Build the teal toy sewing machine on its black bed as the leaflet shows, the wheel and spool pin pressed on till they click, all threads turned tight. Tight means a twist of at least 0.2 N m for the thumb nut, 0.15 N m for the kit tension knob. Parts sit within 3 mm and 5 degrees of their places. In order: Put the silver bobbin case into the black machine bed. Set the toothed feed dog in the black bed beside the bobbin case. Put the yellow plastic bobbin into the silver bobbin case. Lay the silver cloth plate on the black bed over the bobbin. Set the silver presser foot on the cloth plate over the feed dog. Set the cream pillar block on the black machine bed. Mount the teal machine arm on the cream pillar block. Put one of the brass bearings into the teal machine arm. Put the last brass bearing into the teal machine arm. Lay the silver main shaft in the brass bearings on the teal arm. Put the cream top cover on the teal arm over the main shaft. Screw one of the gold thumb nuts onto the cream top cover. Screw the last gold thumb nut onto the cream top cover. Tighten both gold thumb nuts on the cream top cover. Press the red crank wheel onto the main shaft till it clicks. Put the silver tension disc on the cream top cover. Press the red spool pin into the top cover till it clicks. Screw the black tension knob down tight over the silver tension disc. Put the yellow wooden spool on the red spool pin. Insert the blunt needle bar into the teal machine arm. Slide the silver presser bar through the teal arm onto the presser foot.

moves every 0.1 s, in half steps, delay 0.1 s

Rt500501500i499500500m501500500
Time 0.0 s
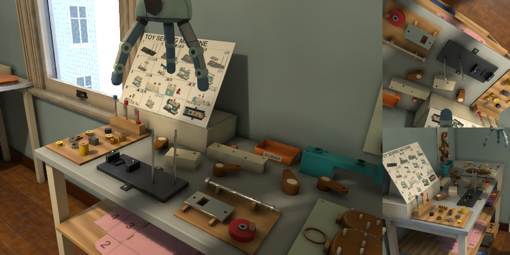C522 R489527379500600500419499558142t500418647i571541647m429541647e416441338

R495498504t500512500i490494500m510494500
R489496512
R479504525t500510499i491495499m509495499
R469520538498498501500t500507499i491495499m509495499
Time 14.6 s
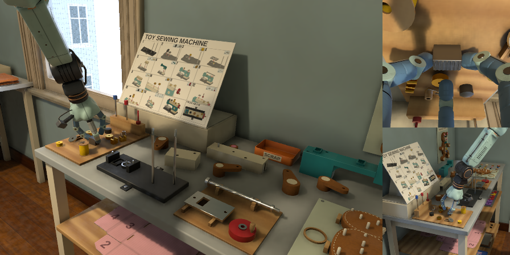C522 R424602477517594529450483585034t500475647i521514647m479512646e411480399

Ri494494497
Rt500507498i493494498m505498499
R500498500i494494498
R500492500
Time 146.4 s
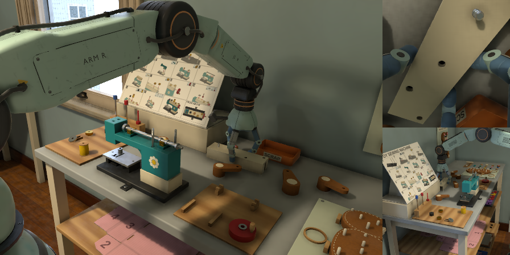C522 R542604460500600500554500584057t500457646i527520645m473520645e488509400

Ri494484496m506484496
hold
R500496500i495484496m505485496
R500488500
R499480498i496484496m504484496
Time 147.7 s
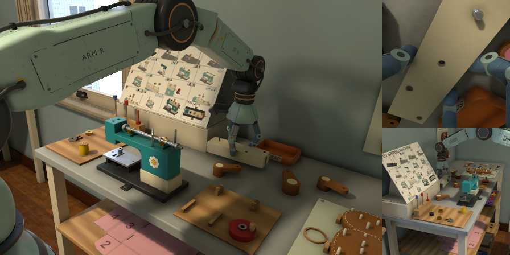C522 R542597460500600500554500584053t500457647i523520645m476520645e488504399

R500424500t500519496i496488497m505488497
R499408498m504488497
R499398498i496488497
R496396498i496487497m504487497
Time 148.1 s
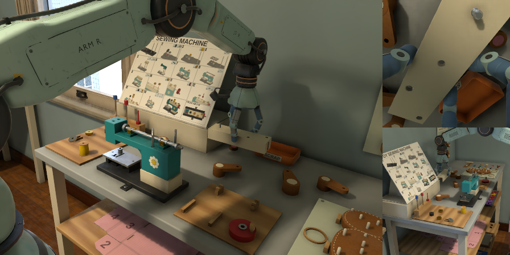C522 R542581460500600501554500584053t500457647i524519644m476519644e485495397

R486402493
R470408486498502501500
R444432474498504501500t500521494i495487496m505486496
R422456463
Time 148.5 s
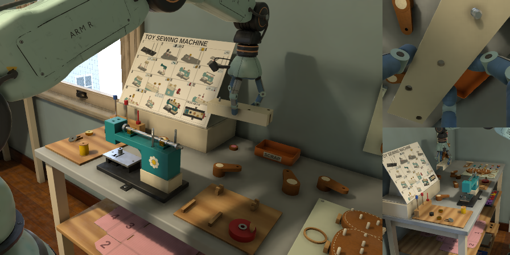C522 R538561458500600500555500584054t500457647i524519644m476519645e480481392

R409478456500502500500
R407492455498502501500t500522494i495486496m506486496
R407498455498502501500t500522495i491490496m510490496
R406500453498502501500
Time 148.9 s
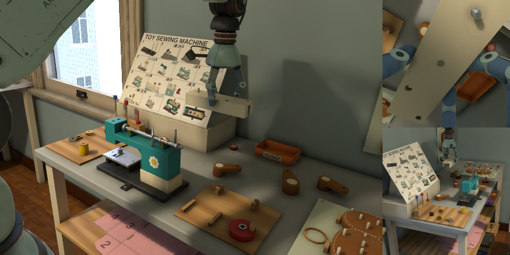C522 R518557449500600500556500583053t500456647i523519644m476519644e466462383

R406500453
R405500455500502503500i491488496m508488496
R407498455t500519495i493488496m506488496
R407498455498502501500t500518496i495489497m504489497
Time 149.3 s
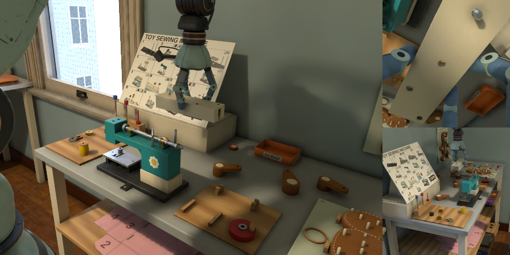C522 R498557438500600501557500582052t500458647i523520644m478520644e455451373

R409500456t500517496i496490498
R417502460498502501500m503490498
R443510472
R469518484
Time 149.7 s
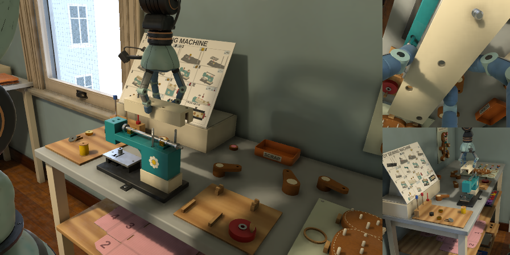C522 R479557429500600500559500581053t500457647i523520644m477520644e447445364

R488516495m504489497
hold
R500500500500500503500
hold
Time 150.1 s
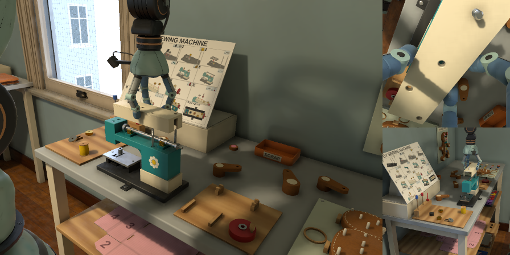C522 R476560428499600500559501581053t500457647i523520644m477520644e447445365

hold
R502498499498500501500
R502498499497500503500
hold
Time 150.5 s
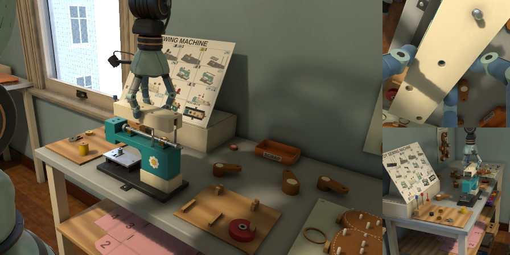C522 R476559428498600499559502581053t500457647i523520644m477520644e447446365

hold
Ri496489497m503489498
hold
R500502500
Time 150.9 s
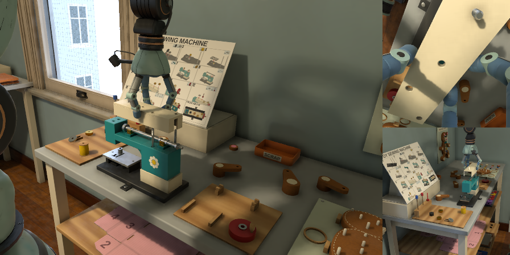C522 R476560428497600498559503581053t500457647i523520644m477520644e447446365

R500514500t500518496i495491497m505491497
R500526500
R500534500
R500538500
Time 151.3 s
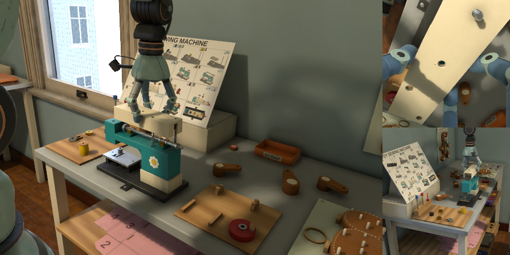C522 R476565428497600498559503581053t500458647i523520644m477520644e448447368

R500532500
R500522500
R500510500t500517496i496491498m504491498
hold
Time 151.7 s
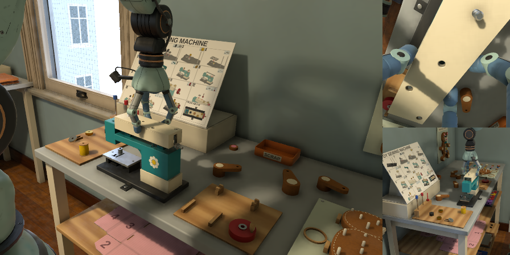C522 R476570428497600498559503581053t500457647i523520644m477520644e450449371

hold
R500506500
R500514500
R500516500
R500514500
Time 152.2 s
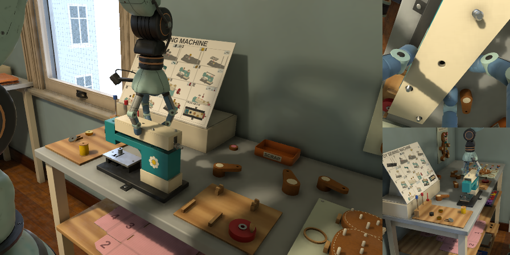C522 R476572428497600498559503581053t500457647i523520644m477520644e450450372

R500508500
hold
hold
hold
R500500500t500513497i496494498m504494498
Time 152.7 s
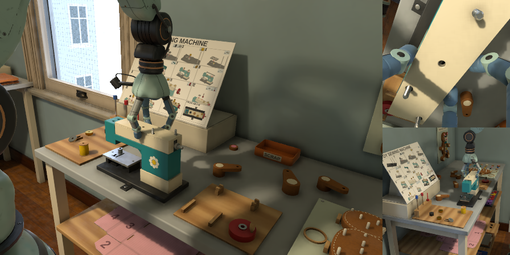C522 R476573428497600498559503581053t500457647i523520644m477520644e451450373

R501500502t500504500i499498500m501498500
Rt500499500i501500500m499500500
Rt500497500i503501500m497501500
Rt500496500i505502500m495502500
Rt500489499i519507501m482507501
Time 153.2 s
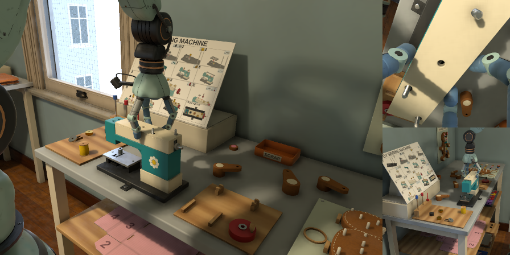C522 R477573428497600498559503581059t500454647i525522644m474522644e451450373

R500492500t500491500i517505502m483505502
R500482500t500498500i513502502m487503502
R500478500t500503500m494500501
R500478500t500504500
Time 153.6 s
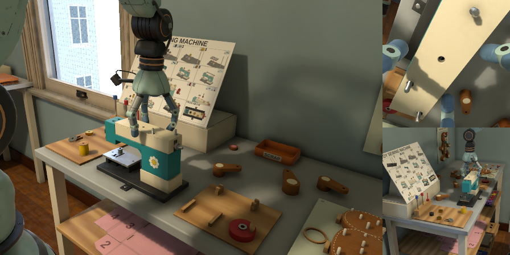C522 R477570428497600499559503581085t500448647i542526647m458526647e450449371

R500486500m499499500
Ri501500500
hold
hold
R492480506500494500500t500492500i507504500m493504500
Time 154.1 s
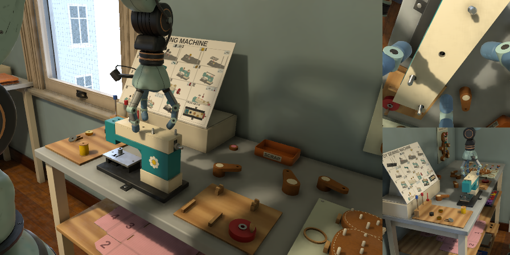C522 R477568428497600498559503581084t500450647i543525647m457525647e450448370

R480464514500486500500
R454470533502482499500
R429490552502478499500
R418506564502476499500
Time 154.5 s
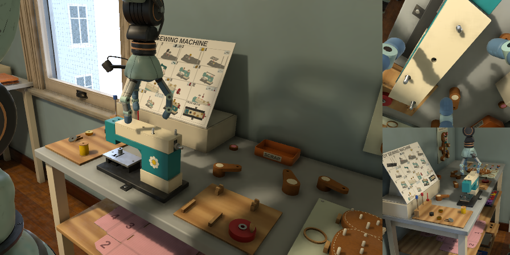C522 R467563435498600499548502588099t500442647i549529647m450529647e446448370

R416514565502478499500
R424528559503478500500
R436540545501478502500
R462544529501482502500
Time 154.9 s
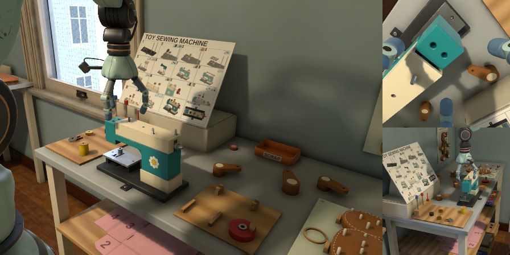C522 R451569447499600499532501595099t500442647i550529647m450529647e442452380

R486538512503488500500
R498522501
hold
hold
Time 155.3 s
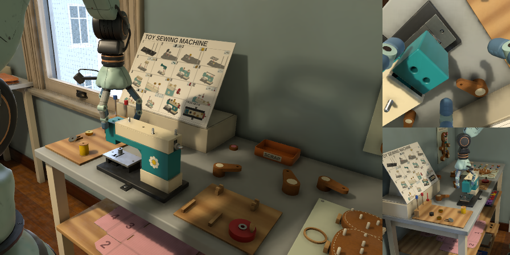C522 R449574449499600500527500596099t500442647i550529647m450529647e442454383

R500500500
hold
R503502503
R504500505
R505500506
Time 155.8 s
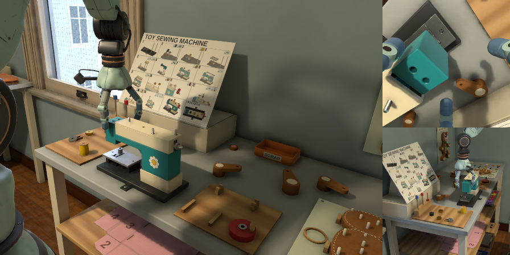C522 R450574449499600500527500596099t500442647i550529647m450529647e442454384

R505500506
R504500505
hold
hold
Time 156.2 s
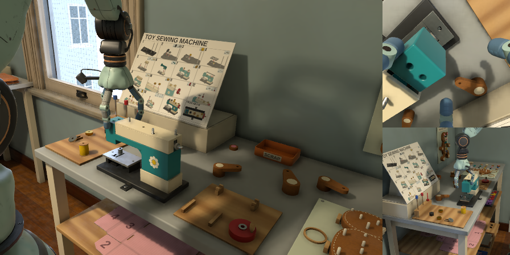C522 R450574450499600500527500596100t500442647i550529647m450529647e442455384

hold
R499492498
R497482497
R497476497
R499476498
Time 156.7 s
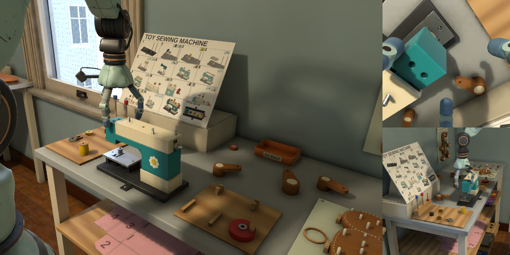C522 R450572450499600500527500596100t500442647i550529647m450529647e442453382

R500486500
hold
R500500500
hold
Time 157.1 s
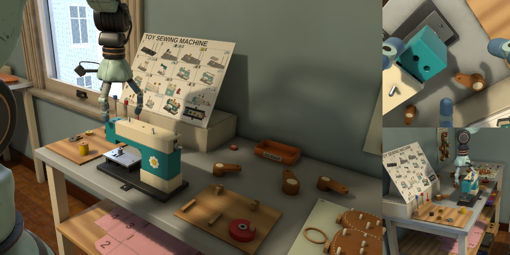C522 R450569450499600500527500596100t500442647i550529647m450529647e442453381

R500498500500498500500t500508500i496497500m505497500
R498488504500486500500t500514500i490494500m510494500
R495476509500468500500t500512500i490494500m510494500
R486478530499442498500i490494500m510494500
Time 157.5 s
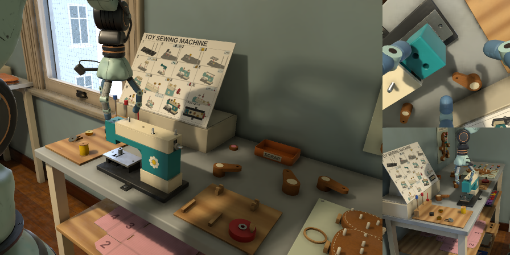C522 R449567450499600500516500599080t500454647i542524647m458524647e441452381

R477486553500422500500t500511500i490494500m510494500
R468494568500414500500t500512500i490494500m511494500
R467498572500410500500t500512500i489494500m511494500
R465500571500410500500t500511500i489494500m510494500
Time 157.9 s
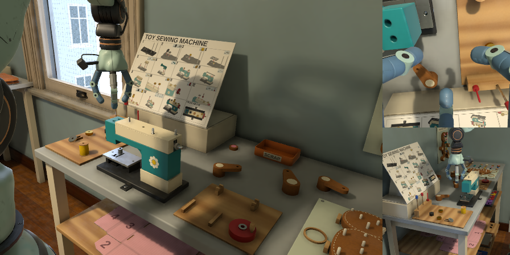C522 R443565464499600500455500589053t500466647i530518647m470517647e439458389

R467502572500408500500t500513496i485491495m515491495
R468504571500408500500t500504500i496498500m504498500
R468508571501406502500t500514495i484490493m516491493
R472518560503408500500t500524488i471483481m528484481
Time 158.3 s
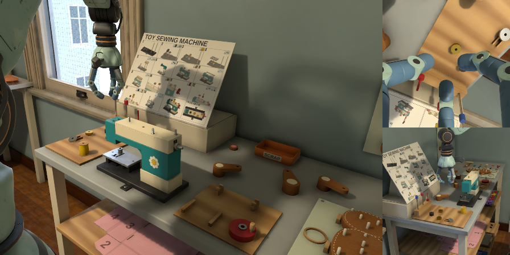C522 R436565479499600499408500540027t500478645i518511645m482511645e436468400

R479528546503408500500t500496502i504502502m495502502
R484544534503406500500
R490558522500412500500t500485506m484510508
R495576509500438500500
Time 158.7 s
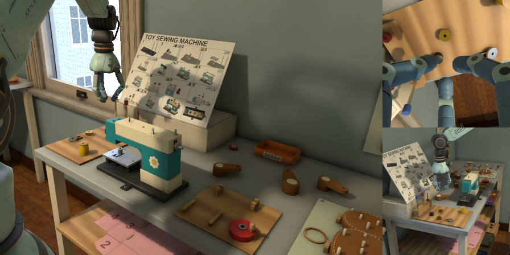C522 R433574487499600499403499474031t500475647i520511646m480511646e434477408

R498588504503468500500
R500594500503488500500
R500586500
R500570500500500500500
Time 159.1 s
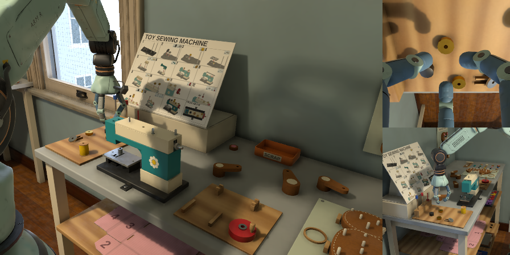C522 R432594488499600500408499460036t500474646i522512647m477513646e434485413

R500550500
R502524499
hold
hold
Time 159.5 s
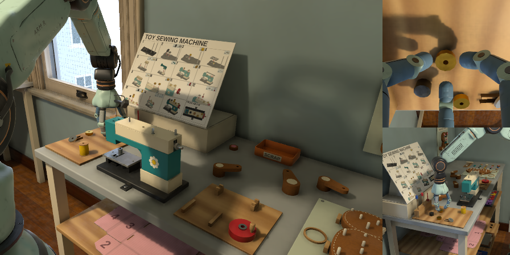C522 R433600487499600500408499460036t500474646i522512647m477513646e434489415

hold
R498512501
R500526500
R500528500
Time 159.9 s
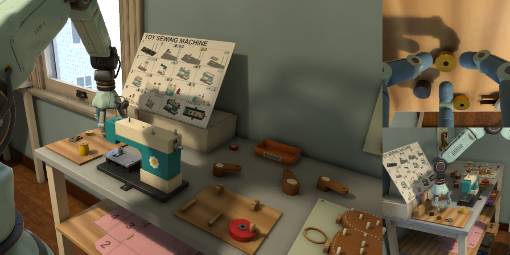C522 R432603487499600500408499460036t500474646i522512647m477513646e434491416

R500522500
R500512500
hold
Ri501501500
hold
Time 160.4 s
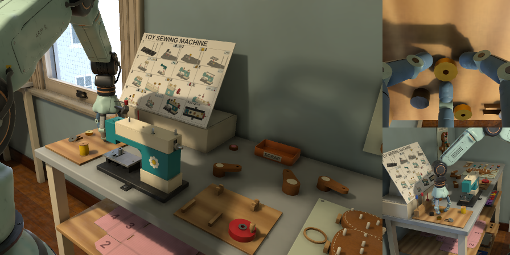C522 R433605488499600500408499460036t500474646i522513646m477513646e434492417

Rt500504500i496498500m504498500
R500498500i497498500
R500496500t500504500i496498500
R500496500t500504500i496498500m504498500
Rt500504500m504498500
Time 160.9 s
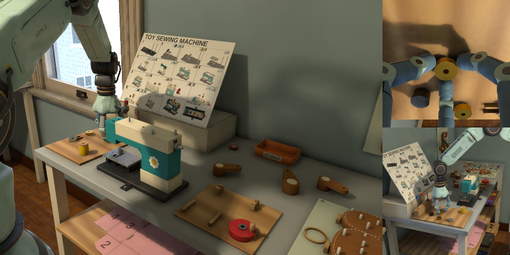C522 R433605488499600500408499460026t500479646i518511646m481511646e434492417

Rt500507497i491495496m509495496
Rt500514493i482489490m518489490
Rt500520489i475485483m525485483
R500498500i477486484
